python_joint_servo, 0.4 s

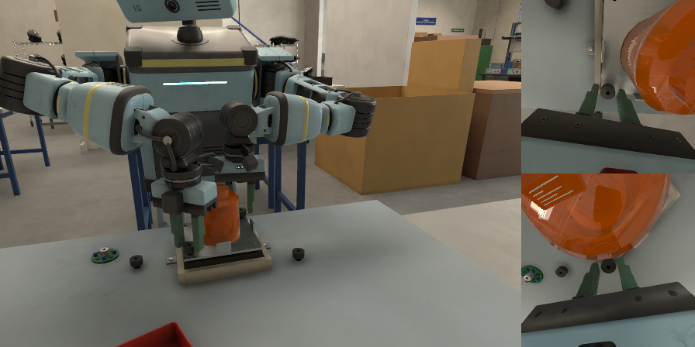R joints 116 18 -108 84 98 -74 -76, 526 -71 75, -1 1 -100, 64 77 0, 33. L joints 97 25 -85 112 -101 94 77, 399 58 75, -1 0 -100, -17 -99 0, 33. Torso joints 458. Base. Camera 1128 -97 404, -91 26 -31, 28 96 -1
right.servo_j([2.024, 0.312, -1.884, 1.465, 1.710, -1.298, -1.331])
right.gripper.move(0.033)
left.servo_j([1.695, 0.429, -1.486, 1.957, -1.760, 1.636, 1.342])
left.gripper.move(0.033)
torso.move(0.458)
base.move(0.000, 0.000, 0.000)

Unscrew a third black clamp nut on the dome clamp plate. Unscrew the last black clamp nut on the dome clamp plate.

right.servo_j([2.051, 0.301, -1.932, 1.463, 1.745, -1.260, -0.399])
left.servo_j([1.744, 0.434, -1.546, 1.958, -1.733, 1.582, 0.410])
torso.move(0.459)
